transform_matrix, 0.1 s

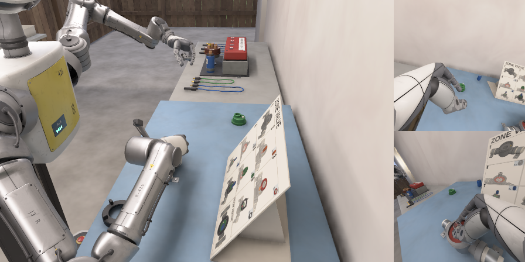R 433 59 82, -25 74 -63, 95 33 0, 8, tips 16 34 134, 17 67 135, 7 49 68, -11 47 60. L 473 466 240, 13 -76 -64, -98 -17 0, 12, tips 15 -30 135, 16 -71 136, 7 -47 80, -11 -43 71. Base. Camera 551 -757 637, -3 85 -52, 100 2 -2
right matrix: -0.206 0.945 -0.253 0.433 0.593 0.327 0.736 0.059 0.779 0.002 -0.628 0.082; gripper: 0.008; thumb: 0.016 0.034 0.134; index: 0.017 0.067 0.135; middle: 0.007 0.049 0.068; ring: -0.011 0.047 0.060
left matrix: 0.112 -0.985 0.133 0.473 -0.630 -0.174 -0.757 0.466 0.769 0.001 -0.640 0.240; gripper: 0.012; thumb: 0.015 -0.030 0.135; index: 0.016 -0.071 0.136; middle: 0.007 -0.047 0.080; ring: -0.011 -0.043 0.071
base: 0.000 0.000 0.000

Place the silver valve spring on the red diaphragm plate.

right matrix: -0.206 0.945 -0.252 0.434 0.593 0.326 0.736 0.059 0.778 0.002 -0.628 0.077; gripper: 0.000; thumb: 0.019 0.045 0.131; index: 0.019 0.056 0.132; ring: -0.011 0.046 0.060
left thumb: 0.015 -0.031 0.135; middle: 0.007 -0.047 0.079
